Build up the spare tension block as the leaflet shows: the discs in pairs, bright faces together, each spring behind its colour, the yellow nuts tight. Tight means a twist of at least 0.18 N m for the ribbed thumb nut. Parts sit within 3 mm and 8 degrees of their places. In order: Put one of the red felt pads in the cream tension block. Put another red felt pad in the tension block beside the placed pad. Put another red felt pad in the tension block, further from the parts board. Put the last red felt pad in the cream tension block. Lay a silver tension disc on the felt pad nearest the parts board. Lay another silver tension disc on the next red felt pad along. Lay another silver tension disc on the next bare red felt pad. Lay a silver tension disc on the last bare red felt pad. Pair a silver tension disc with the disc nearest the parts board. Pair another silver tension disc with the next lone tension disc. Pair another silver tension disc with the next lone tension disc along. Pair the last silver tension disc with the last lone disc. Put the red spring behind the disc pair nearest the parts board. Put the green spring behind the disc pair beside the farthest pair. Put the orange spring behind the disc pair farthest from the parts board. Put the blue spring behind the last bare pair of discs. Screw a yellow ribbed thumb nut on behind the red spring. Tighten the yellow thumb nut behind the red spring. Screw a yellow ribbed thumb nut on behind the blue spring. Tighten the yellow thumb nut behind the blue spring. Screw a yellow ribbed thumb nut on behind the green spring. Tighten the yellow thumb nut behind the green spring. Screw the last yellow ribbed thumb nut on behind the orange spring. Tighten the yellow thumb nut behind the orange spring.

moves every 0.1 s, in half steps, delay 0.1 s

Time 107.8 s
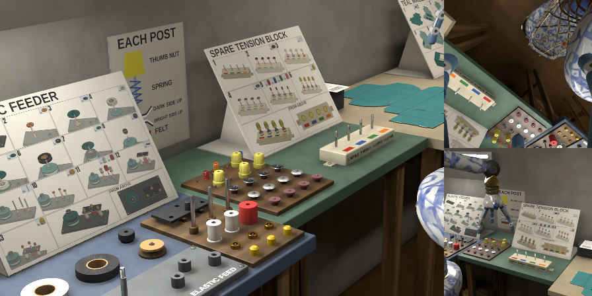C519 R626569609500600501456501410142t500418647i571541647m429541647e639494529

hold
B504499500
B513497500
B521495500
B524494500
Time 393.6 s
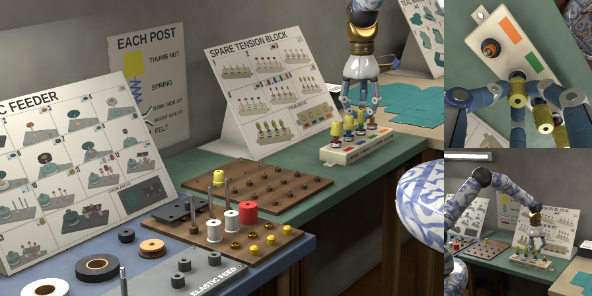C519 R580625666500600500457500410019t500481646i515508646m486508646e596520598

R500498498502608498500t500513494i484492491m516491491
R502500498500610498500t500515493i482491489m518490489
R502500498500610500500t500516492i481490488m520489487
R500498498500610500500e467508490
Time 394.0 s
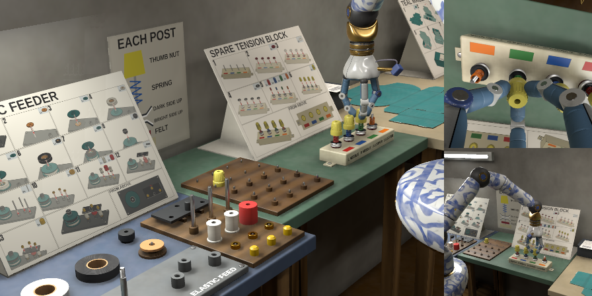C519 R580625666500600500405500470018t500482646i514509646m486508646e590521596

R500498498500610500500
R500498498500612500500m521489487
R500498496500610500500
R500498496500612500500m520490488
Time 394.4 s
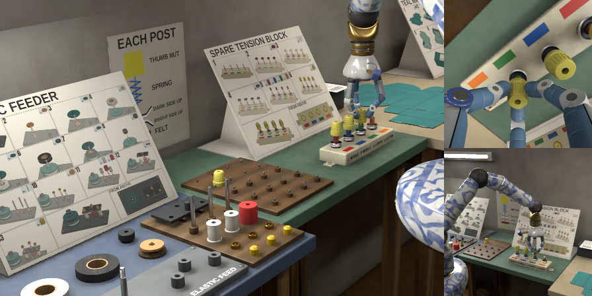C519 R580625666500600500414500550018t500482646i514509646m486508646e584523595

R500498496500610498500
R498498498500610498500e465518490
R498498498500610500500
R498498498500610500500t500514493m520488487
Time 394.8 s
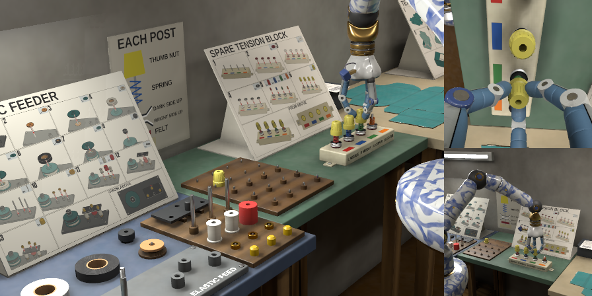C519 R580625666500600500479500598018t500483646i515509646m486509646e577526593

R498498498500612500500
R498498498500610500500e467522490
R498498498500610500500
R498498500500610498500
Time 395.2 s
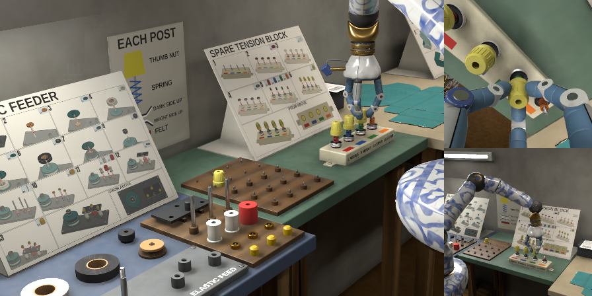C519 R580625665500600500559500581018t500483646i515509646m486509646e571531591

R498498500502610498500
R498498500502612500500
R498496500500610500500
R498496500500610500500e474528495
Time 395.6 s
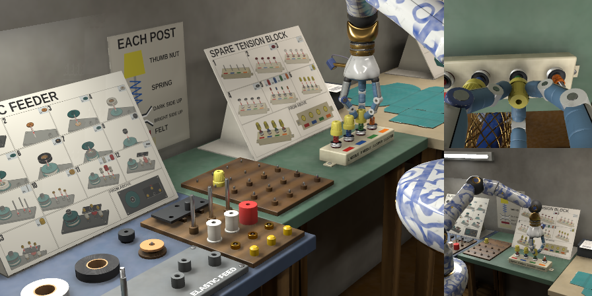C519 R580625665500600500599500510018t500483646i515509646m486509646e566535590

R498498500502610500500
R500496500500610500500i480490488m520489488
R500496500500610500500
R500498500500610498500e480526496
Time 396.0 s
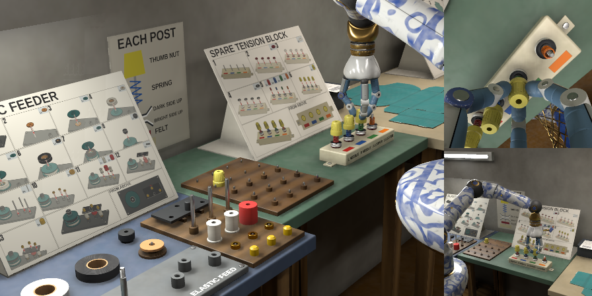C519 R580625665499600500575500434018t500483646i515509646m486509646e562540589

R500496500500612498500
R500496500500584500500
R500496500500540500500
Rt500512494i482492490m517491490
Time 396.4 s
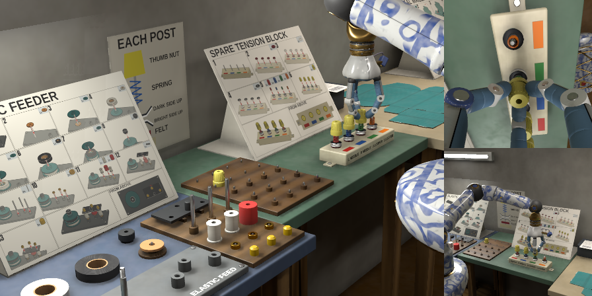C519 R580626666500600500515500401018t500483646i515509646m487509646e559544589

Rt500509496i485494493m514493493
Ri484493492
Rm515492492
hold
R500494498
hold
Rt500511495i483493491m516492491
Rt500512494i481492490m518491490
Rt500514493i479491488m520490488
R500494500500502500500t500511495i483492491m516492491
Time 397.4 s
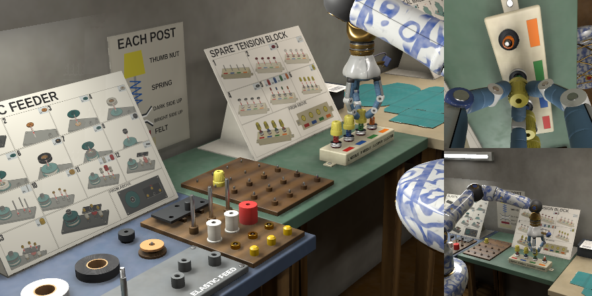C519 R580625666500600500514500401018t500482646i515510646m487509646e559544589

R500494500500504500500t500504499i494497498m505497498
R500494500500504500500t500499500i501500500m499500500
R500494500500498500500t500498500i501501500m499501500
R502496500500486500500t500498499i501501499m498501499e498500498
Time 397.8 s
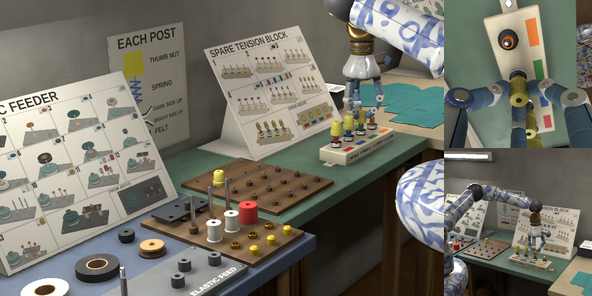C519 R579625666500600500513500401022t500481647i517510647m485510647e559544589

R502498500500448500500t500498499i501501499m498501499
R500500500500410500500t500496500i503502500m497502500
R500500498500392500500t500497500i503502500m497502500e514478500
R500500498500390500500i502501500
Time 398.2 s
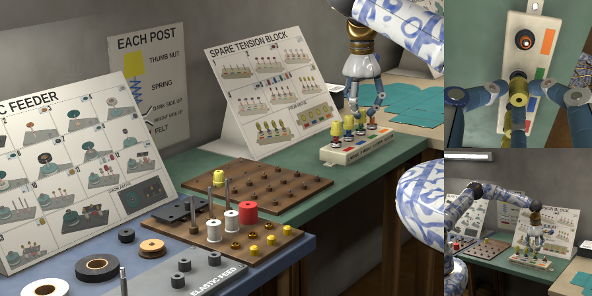C519 R580625666500600500564500424028t500477646i519512646m482512647e561541589

R498500500500388500500t500499500m497501500
R500498500500390502500i501500500e520476504
R500498500498390502500t500499501
R500500498498390500500
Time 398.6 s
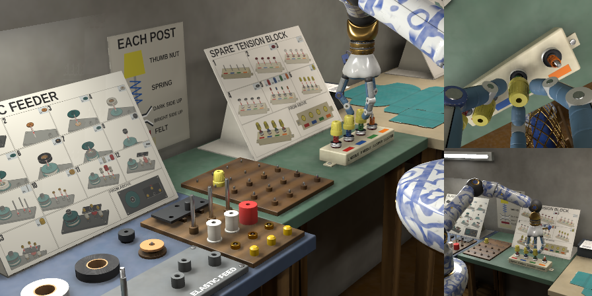C519 R579625665500600500600500497032t500476646i520512646m479512647e565536590

R502500500500388500500
R500500500500390500500
R500500500500390500500e522480504
R500498498500390502500
